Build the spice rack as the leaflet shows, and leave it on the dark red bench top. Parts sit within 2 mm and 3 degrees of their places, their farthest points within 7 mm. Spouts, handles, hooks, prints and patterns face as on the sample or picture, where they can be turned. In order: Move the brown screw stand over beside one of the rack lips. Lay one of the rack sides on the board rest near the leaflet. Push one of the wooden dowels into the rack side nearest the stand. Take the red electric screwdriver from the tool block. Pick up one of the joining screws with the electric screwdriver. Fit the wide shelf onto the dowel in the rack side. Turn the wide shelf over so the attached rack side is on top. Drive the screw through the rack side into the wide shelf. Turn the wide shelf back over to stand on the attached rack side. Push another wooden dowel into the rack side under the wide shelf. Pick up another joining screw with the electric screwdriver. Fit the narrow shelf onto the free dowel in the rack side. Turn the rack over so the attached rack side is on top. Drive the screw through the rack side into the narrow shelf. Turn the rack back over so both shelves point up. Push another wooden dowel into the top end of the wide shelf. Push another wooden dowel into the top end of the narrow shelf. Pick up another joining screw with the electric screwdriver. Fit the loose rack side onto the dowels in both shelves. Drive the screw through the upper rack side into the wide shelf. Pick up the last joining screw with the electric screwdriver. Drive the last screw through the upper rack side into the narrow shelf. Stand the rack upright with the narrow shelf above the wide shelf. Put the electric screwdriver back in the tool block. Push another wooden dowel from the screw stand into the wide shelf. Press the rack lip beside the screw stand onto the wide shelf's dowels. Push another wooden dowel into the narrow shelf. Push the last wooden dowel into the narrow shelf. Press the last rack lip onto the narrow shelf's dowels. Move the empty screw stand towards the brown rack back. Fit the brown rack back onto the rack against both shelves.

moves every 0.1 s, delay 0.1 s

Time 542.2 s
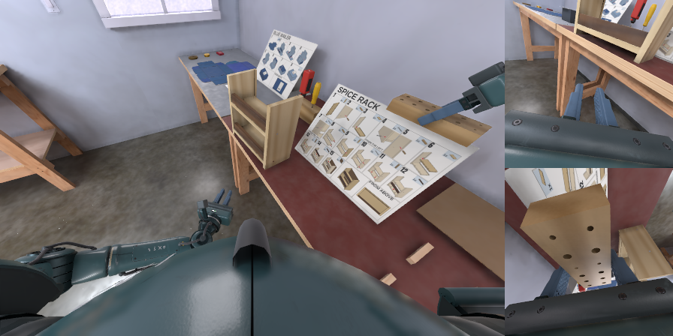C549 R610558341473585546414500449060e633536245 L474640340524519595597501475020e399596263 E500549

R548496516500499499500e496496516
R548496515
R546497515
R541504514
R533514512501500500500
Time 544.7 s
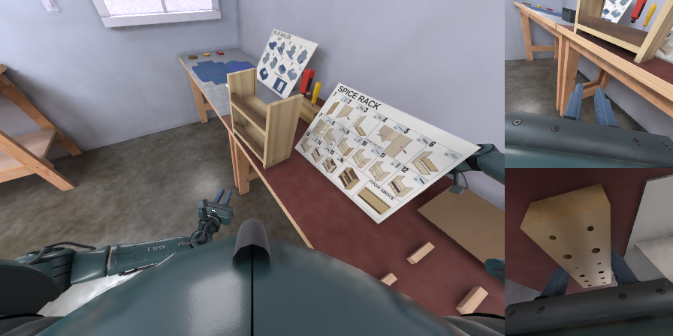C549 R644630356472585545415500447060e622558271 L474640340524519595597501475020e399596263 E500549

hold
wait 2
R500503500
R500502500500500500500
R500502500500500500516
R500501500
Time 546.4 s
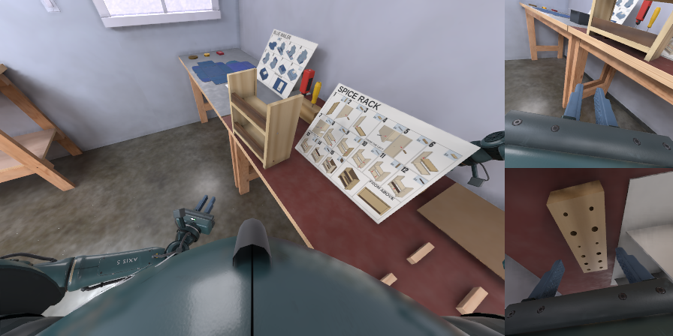C549 R648619352475588541417503444089e626551267 L457640331524519595597501475020e387589256 E500549

R532496457485487482500 L458500479
R534498454484486481500 L459500480
R534497453484485480500 L462500481e483476489
R533496455484485480500 L471500486
R531494457484485481500 L480500491
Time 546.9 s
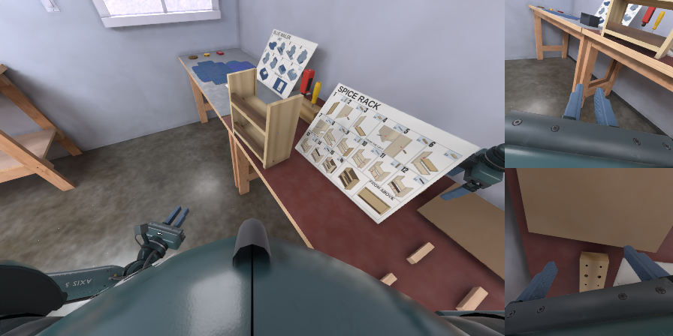C549 R665616329502599511437510423110e630545258 L435639320525519595597501475020e375576247 E500549

R528493460484485482500 L490500495
R526492462484485483500
R525491463483484483500
R524489464483484482500
R523487466484484482500
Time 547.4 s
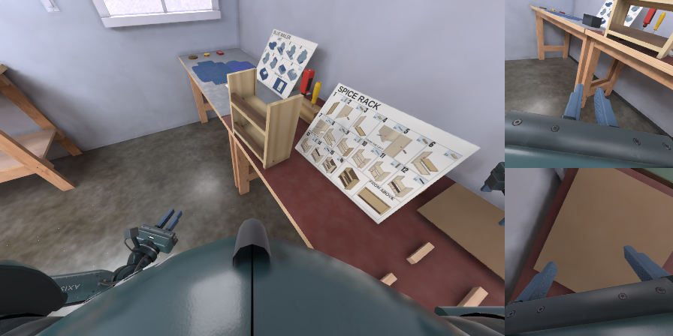C549 R679612307535593487464501407110e633542248 L432639318525519595597501475020e373572246 E500549

R524486468484484483500
R524483473483483484500
R523480478483483484500
R523477480483483484500
R523476481483483484500
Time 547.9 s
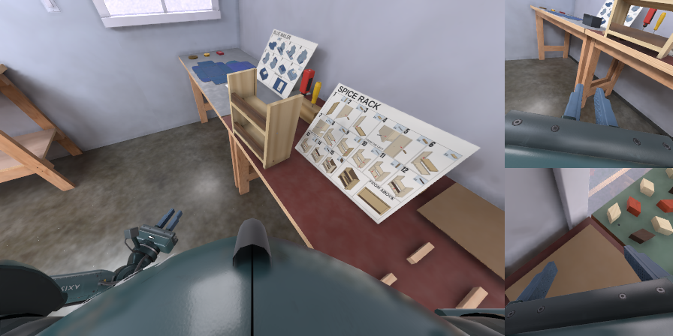C549 R692603292567571478491478403110e634540237 L432639318525519595597501475020e373572246 E500549

R521477483484482484500
R519479486484482484500
R515480491484482485500e499498481
R510483496484482485500e499498482
R506484499484481485500e499498483
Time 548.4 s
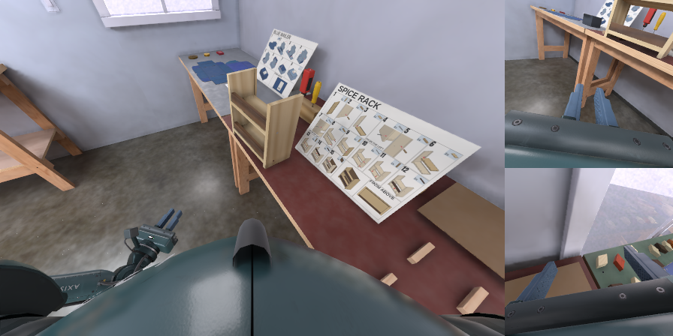C549 R702590285592539489513446417110e634537225 L432639318525519595597501475020e373572246 E500549

R504486500484481485500e498495485
R502488502485480486500e497492485 L500501500
R499490503485480486500e497491485
R493494505485480486500
R487500508486479486500
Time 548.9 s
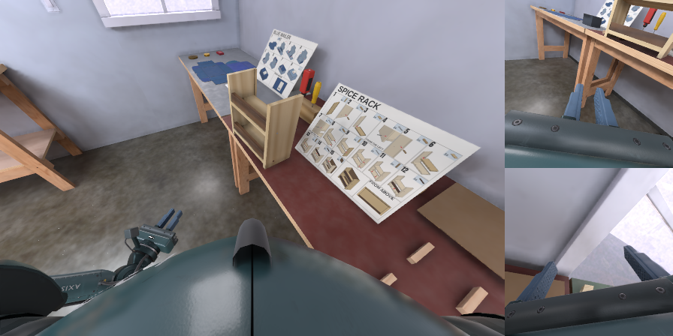C549 R702585286598513517521420443110e632534217 L432639319525519595597501475020e373573246 E500549

R483503509486478487500
R480505510486478487500
R476508509487478487500
R472511509487477487500
R466515507488477488500
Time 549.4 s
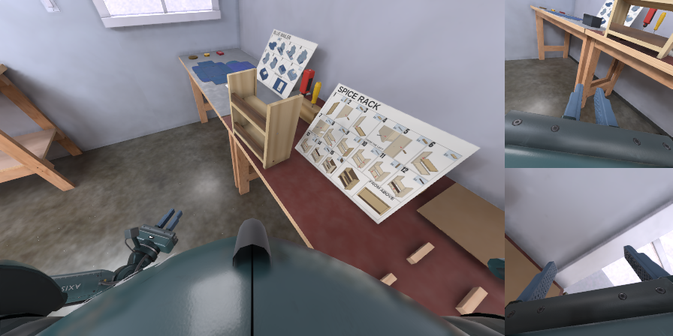C549 R692588290587500550517406471110e632531215 L432639319525519595597501475020e373573246 E500549

R460519506489476489500e500499500
R457521506490476489500
R458521505490477490500
R466518503492481492500
R477512501495487495500
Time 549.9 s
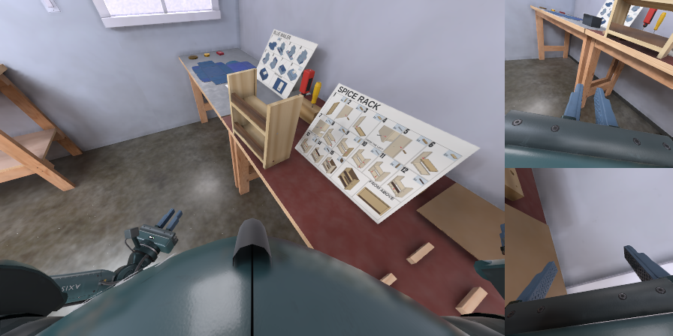C549 R669599293555499583503400497110e632530218 L432639319525519595597501475020e373573246 E500549

R488506501497493498500
hold
hold
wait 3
R501499500
hold
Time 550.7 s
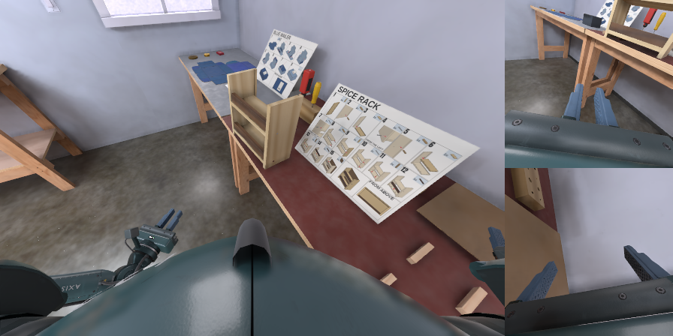C549 R666600293550500587501400499110e632530218 L432639319525519595597501475020e373573246 E500549

hold
hold
R500498501 L500498500
R500492501e500494500 L500492500e500493500
R500484500e500485500 L500484500e500484500
R500477499e500479499 L500477500e500478500
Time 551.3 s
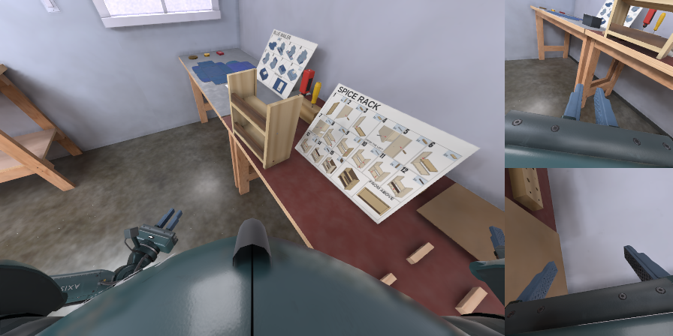C549 R666599294550500586501400499110e632530218 L432639318525519595597501475020e373572246 E500549

R500474500e499476497 L500474500e499475500
R500475501e499477498 L500475500e499476500
R500478500e500479500 L500478500e500479500
R500480499e500480501 L500480500e500480500
R500480500e500481500 L500481500e500481500
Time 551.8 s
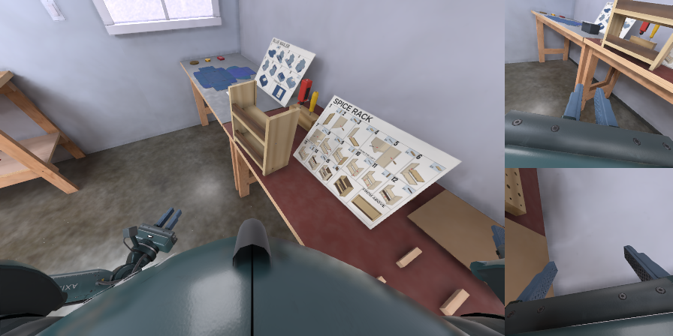C549 R666598294550500586501400499110e632529217 L432638319524519595597501475020e373571246 E500549

R500481500e500481500 L500481500e500481500
R500485500e501484503 L500484500e502484501
R500492500e502491506 L500492500e503490501
hold
hold
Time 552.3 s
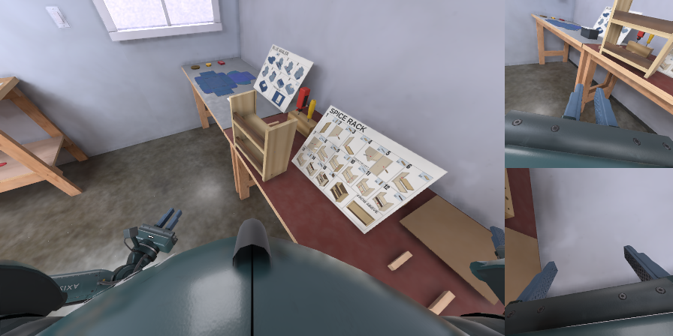C549 R666600293550500587501400499110e632530218 L432640319525519595597501475020e373573246 E500549

hold
hold
hold
R500500500 B502502498
B507505492
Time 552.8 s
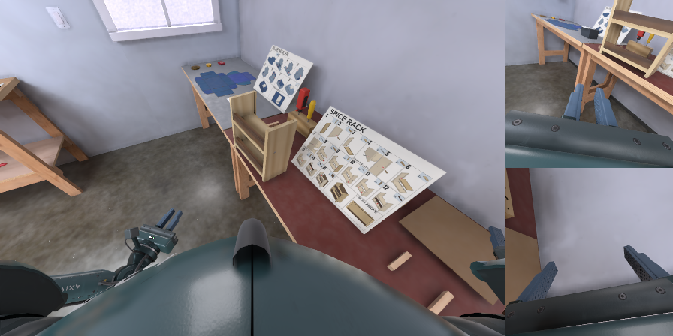C549 R666600294550500586501400499110e632530218 L432639319525519595597501475020e373573246 E500549

B513510485
B518515479
B523520474
B529524468
B534527462
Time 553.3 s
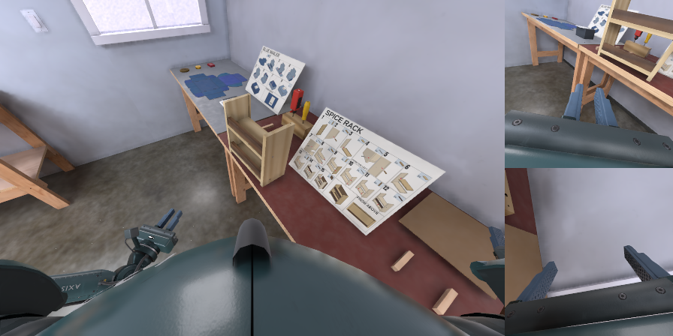C549 R666600294550500587501400499110e633530219 L432639319524519595597501475020e374573243 E500549

B537529459
B540532455
B542533453
B544534450
B545535449
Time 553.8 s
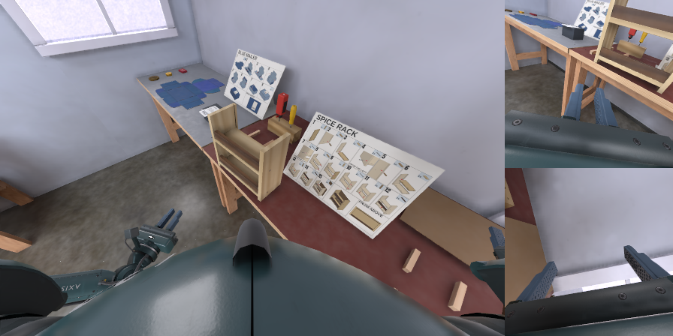C549 R666600294550500587501400499110e634530219 L432639319525519595597501475020e375573241 E500549

B545535450
B544535451
B543534452
B541532454
B538530457
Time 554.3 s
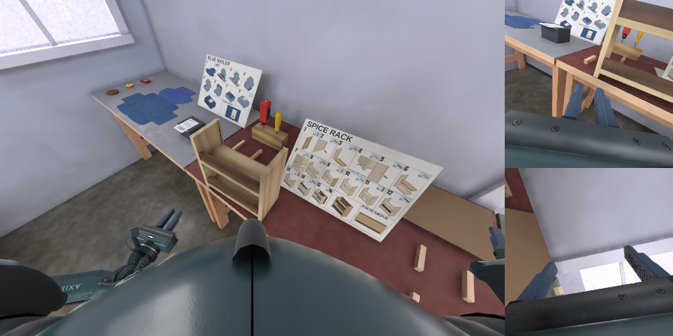C549 R666600293550500587501400499110e634530218 L432639319525519595597501475020e375573242 E500549

B534527462
B529524467
B525520471
B520516477
B514512484
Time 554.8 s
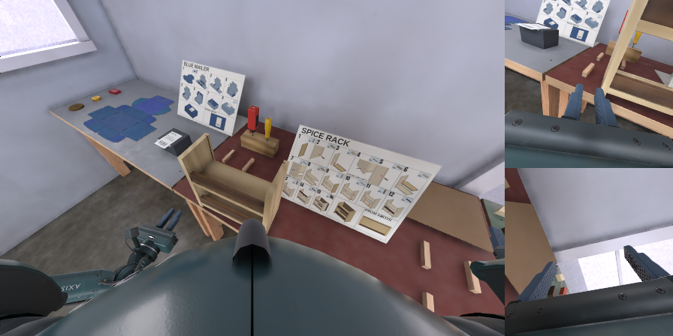C549 R666600293550500587501400499110e633530218 L432640319525519595597501475020e374573244 E500549

B509508490
hold
hold
hold
hold
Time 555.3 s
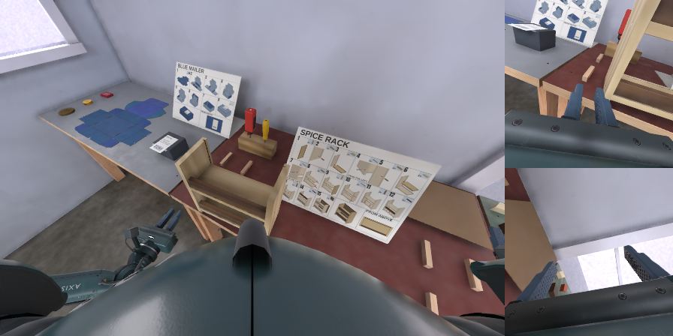C549 R666600294550500586501400499110e632530218 L432639319525519595597501475020e373573246 E500549

hold
R500509502
R501520505
R501534509
R501545512
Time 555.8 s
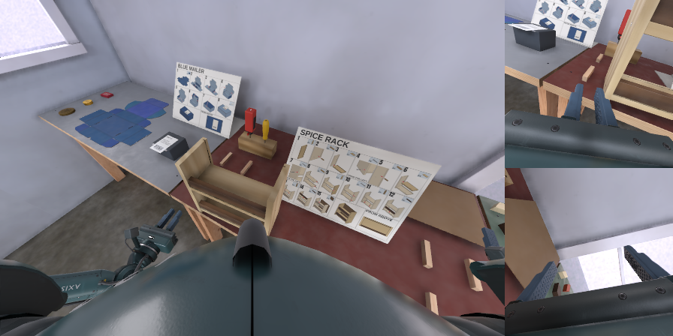C549 R667606295550500587501400499110e633533222 L432639319525519595597501475020e373573246 E500549

R501551512
R501551512e494547540
R501546512e490544530
R503539510e488538523
R504525510
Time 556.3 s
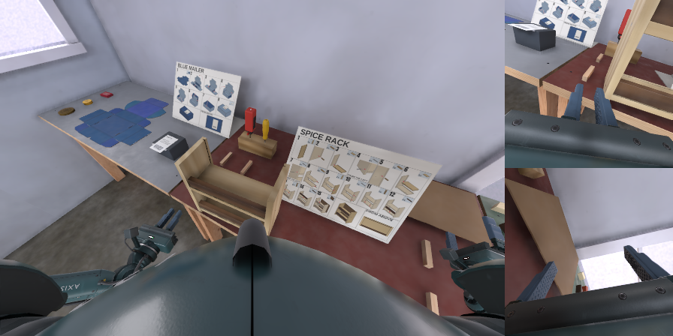C549 R667633302550500587501400499110e630559246 L432639319524519595597501475020e373572246 E500549

R503516507
R502507504
R501503501
hold
hold
hold
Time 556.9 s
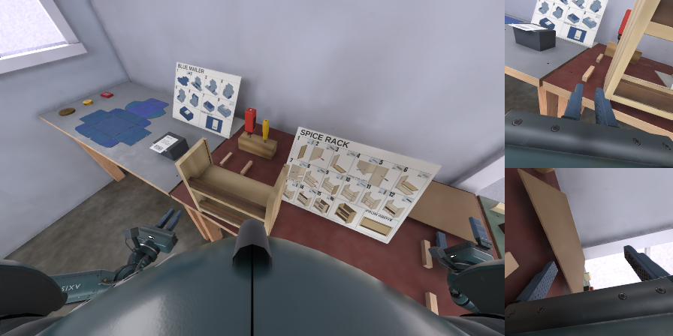C549 R668638304550500586502400499110e628564249 L432639319525519595597501475020e373573246 E500549

R502500502
R503501504500500499500
R505502507
R507503510
R509502513
R510501516
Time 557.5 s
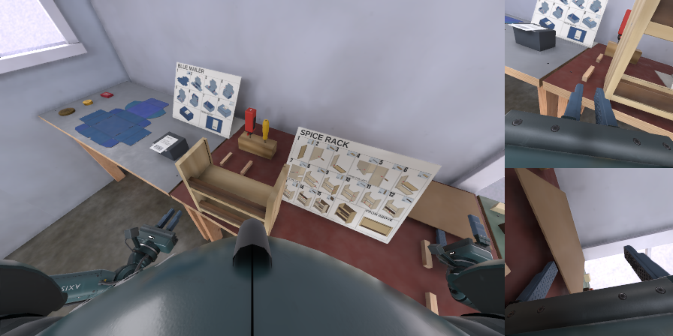C549 R671639308550500586501400499110e627566250 L432639319525519595597501475020e373573246 E500549

R510500518
R510500519
R511500518
R510500517
R507500513
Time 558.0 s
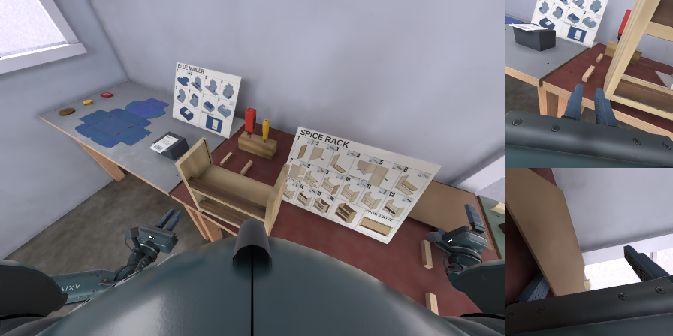C549 R676639316550500586501400499110e625569253 L432639319525519595597501475020e373573246 E500549

R504500509
R503500505
hold
hold
R500500499500500500460
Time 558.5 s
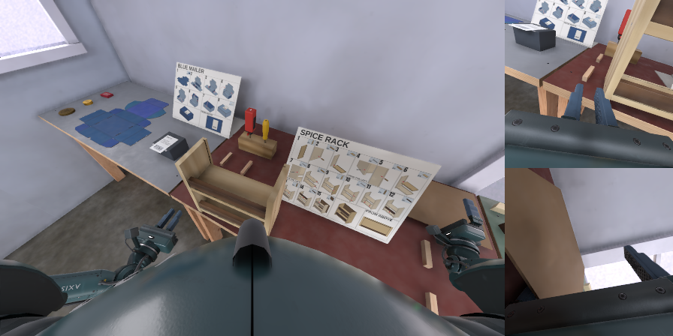C549 R679639321550500586501400499110e624571255 L432639319525519595597501475020e373573246 E500549

R500500499500500500460
R500500500500500500460
R500500500500500499460
R500499500500500499460
R500500500500500500460
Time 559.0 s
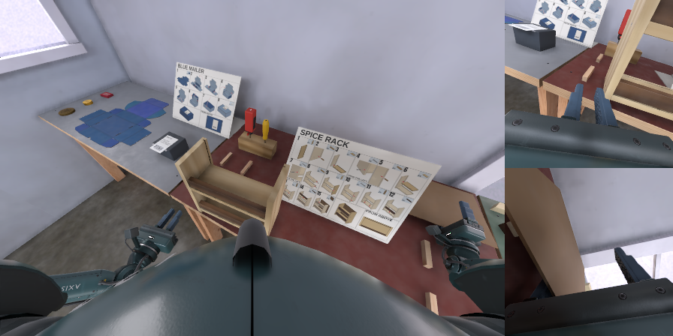C549 R679639321550500586500400499072e624571255 L432639319525519595597501475020e373573246 E500549

R500499500500500500460
R500500500500500500460
R500500500500500500460
R500500500500500500460
hold
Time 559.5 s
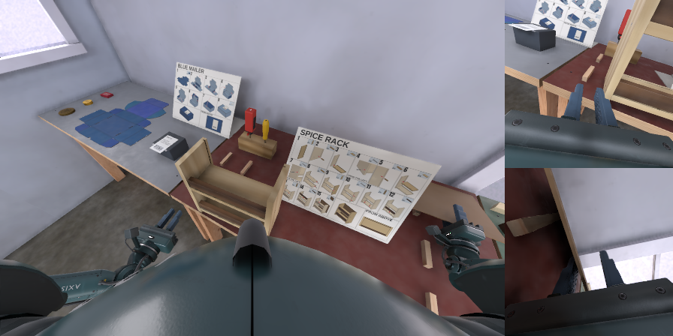C549 R679639321550500586500400499027e624571255 L432639319525519595597501475020e373573246 E500549

hold
hold
hold
hold
hold
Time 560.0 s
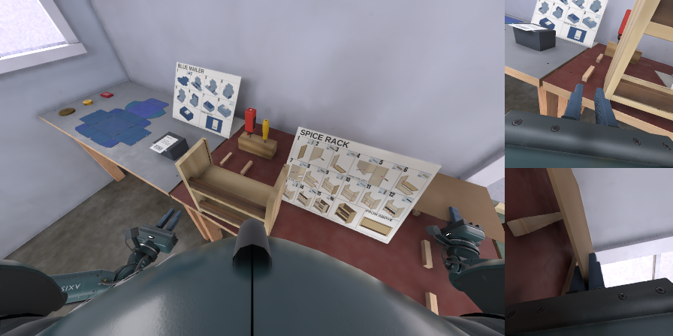C549 R679639321550500586500400500003e624571255 L432639319525519595597501475020e373573246 E500549

hold
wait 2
Re501501495
Re502502490
R500500499e502503488
Re501503489
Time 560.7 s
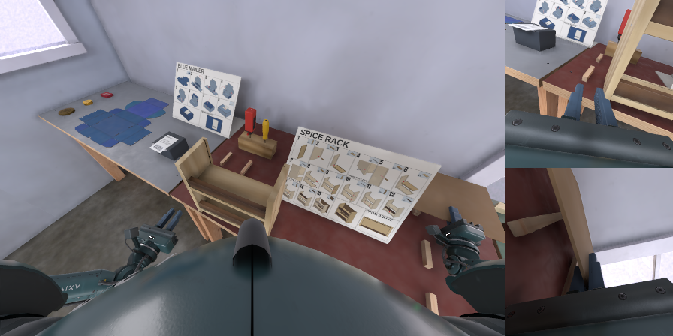C549 R679639321550500586501400500003e624571253 L432639319525519595597501475020e373573246 E500549

Re500503489
Re500504490
Re500504490
Re500504490
Re499504490
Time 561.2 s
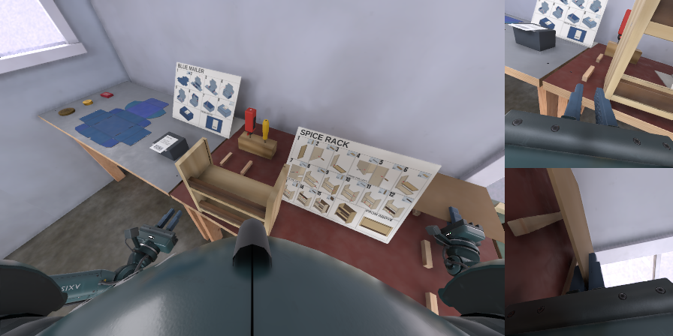C549 R679639320551500586500400500003e625573246 L432639319525519595597501475020e373573246 E500549

Re499505490
R499500500e498505490
Re498506490
Re498506490
Re498506491
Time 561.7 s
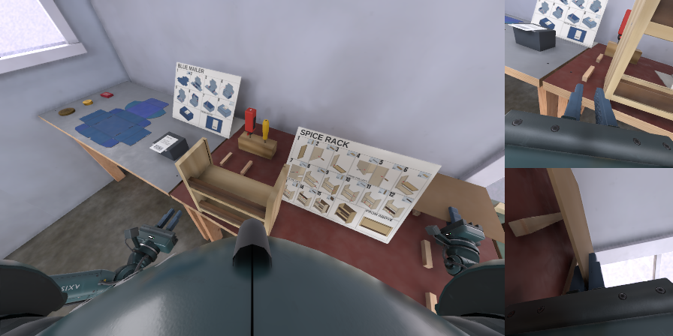C549 R679639320551500586500400500003e624576242 L432639319525519595597501475020e373572246 E500549

R500499501e496506491
Re496507491
Re495508490
R499497500501500501500e497506490
R498488500504502503500e502497489
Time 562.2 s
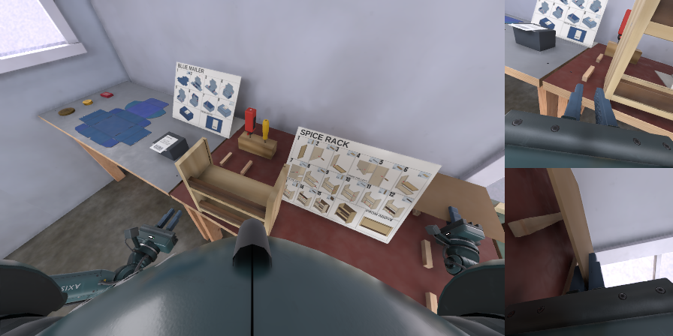C549 R679639321551500586501400500003e622580236 L432639319525519595597501475020e373573246 E500549

R497476501508504506500
R496461501512507510500
R494450502516510514500
R492445502518511516500
R490445502518511516500
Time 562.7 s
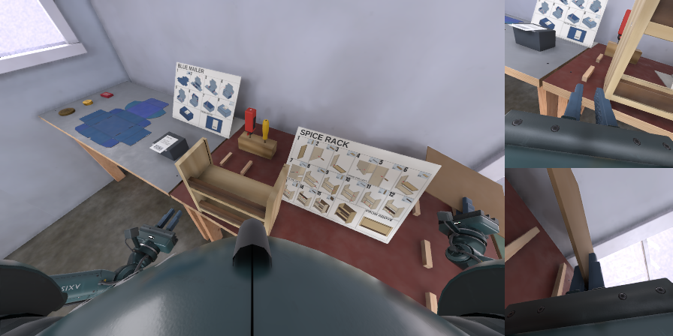C549 R677621321562494578518404479003e628570230 L432639319525519595597501475020e373573246 E500549

R488446502518511516500
R485449502517511516500
R482449501517512516500
R480450501517512516500
R479451501517512516500
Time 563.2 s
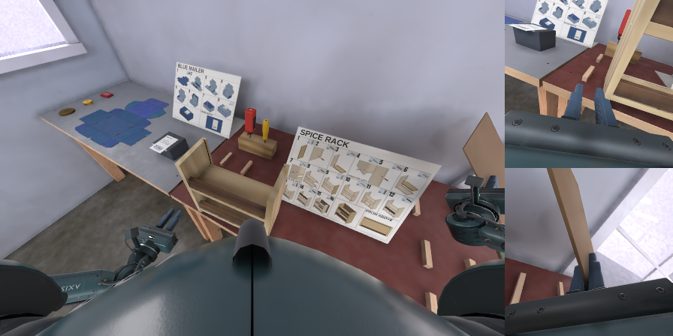C549 R667590322581495559538427443003e634538239 L432639319524519595597501475020e373573246 E500549

R479450501517512516500
R480450499518512516500
R481450499518513516500
R480452500517513516500
R479452501517512517500
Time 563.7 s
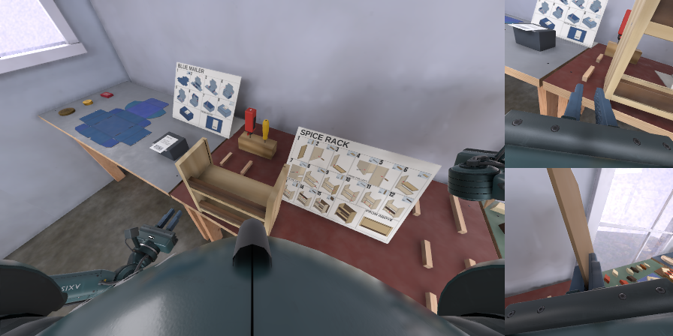C549 R657567322591507541540458418003e632522243 L432639319524519595597501475020e373573246 E500549

R479453501517511516500
R479453501517512516500e498495505
R478453502516512516500e493480513
R476453503516512515500e490471515
R472457502515511515500e484461515
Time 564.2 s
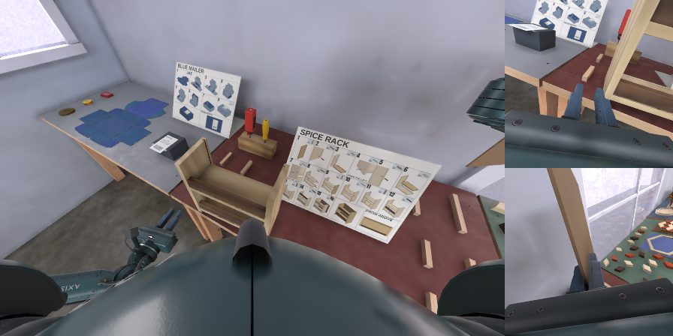C549 R643540322593529523524500403003e630515245 L432639319524519595597501475020e373572246 E500549

R466466502512510515500e477451514
R457479503508508514500e470448515
R449489503504506513500e464450517
R445496503502505512500e465460518
R449499503502504511500e472474518
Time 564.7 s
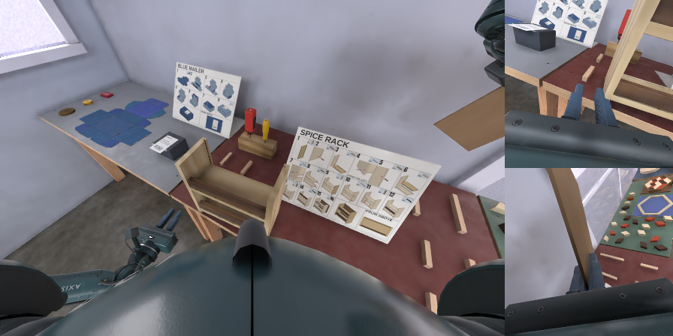C549 R622530323586548516509517402003e617494252 L432640319524519595597501475020e373573246 E500549

R470500502501502507500
R491500500
hold
hold
R477499502500502505500
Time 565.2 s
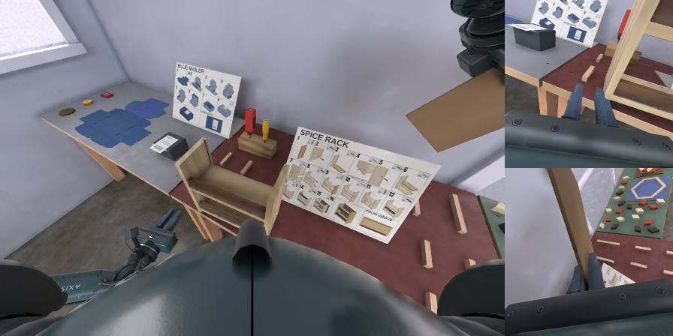C549 R611530324582556514504518402003e610487257 L432639319524519595597501475020e373573246 E500549

R452498503501504510500
R441497504501505512500
R442498503501505513500
R443499503502505513500e477495522
R442499504502505513500e486510531
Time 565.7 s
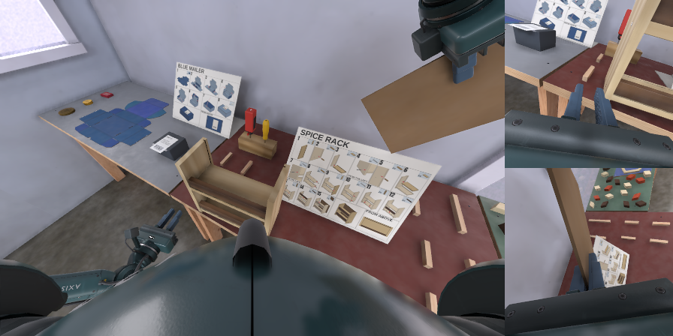C549 R583529326568572509492520402003e597481267 L432639319524519595597501475020e373573246 E500549

R450500505501504512500e494520534
R473501503500502507500e499515522
hold
R501499499
hold
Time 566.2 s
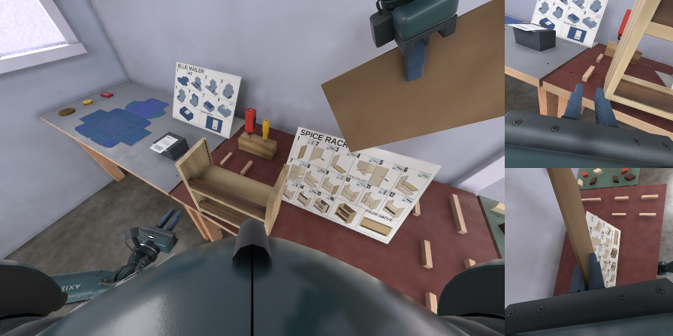C549 R570529327560580507486519403003e595487277 L432640319525519595597501475020e373573246 E500549

hold
hold
B501503501
B503507504
B506513507
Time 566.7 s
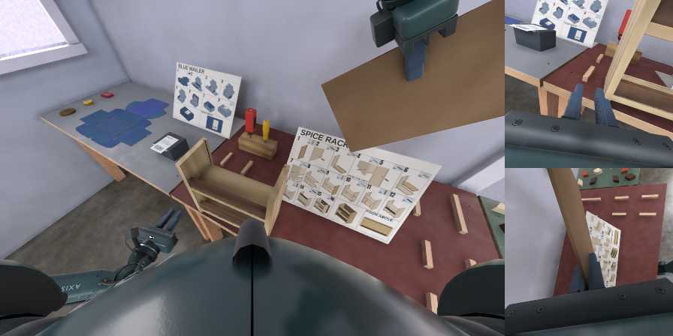C549 R570529327560580507486519403003e595487277 L432639319524519595597501475020e373573246 E500549

B508519510
B510524512
B512528514
B513532515
R499500501 B514534516
